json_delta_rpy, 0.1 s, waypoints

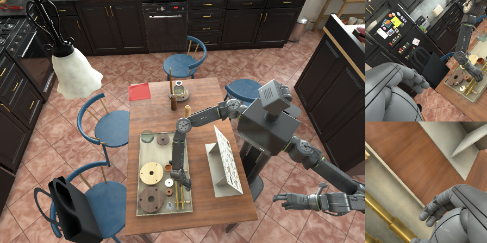R 503 -217 66, 33 -11 -94, -69 65 -32, 26, tips 13 20 104, 18 59 105, 3 59 105, -11 60 102, -24 61 92. L 384 260 546, 13 -22 -97, -48 84 -26, 67, tips 13 1 105, 20 -79 105, 6 -79 105, -9 -34 55, -18 -33 50. Base. Camera 871 119 1516, -43 -39 -81, -68 74 0

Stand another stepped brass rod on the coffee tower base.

{"right": {"position": {"x": -0.6, "y": 0.4, "z": -15.6}, "rotation": {"roll": 0.6, "pitch": 1.1, "yaw": 0.1}, "grip": 0.31, "thumb": {"thumb_x": -0.1, "thumb_y": 0.1, "thumb_z": 0.0}, "ring": {"ring_x": 0.0, "ring_y": 0.0, "ring_z": 0.1}, "little": {"little_x": 0.1, "little_y": -0.4, "little_z": 0.0}}, "left": {"position": {"x": 0.0, "y": -0.9, "z": 0.2}, "thumb": {"thumb_x": 0.1, "thumb_y": 0.2, "thumb_z": 0.0}, "index": {"index_x": -0.1, "index_y": 0.1, "index_z": 0.0}, "middle": {"middle_x": 0.0, "middle_y": -0.1, "middle_z": 0.0}, "ring": {"ring_x": 0.0, "ring_y": 0.0, "ring_z": 0.1}, "little": {"little_x": 0.2, "little_y": 0.0, "little_z": -0.1}}, "base": {"forward": -0.1, "left": -0.2, "turn_left": 0.0}}
